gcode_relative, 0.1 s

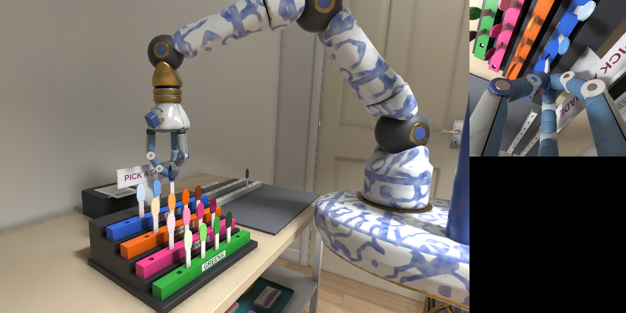R 478 323 176, -5 1 -100, 100 -5 -5, 0, tips 0 -8 146, 5 6 144, -6 6 144. Base. Camera 28 758 325, 53 -83 -18, -84 -55 3

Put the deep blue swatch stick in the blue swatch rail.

G91 G1 X0.0 Y0.2 Z-2.6 A0.0 B0.0 C0.0 S8.7
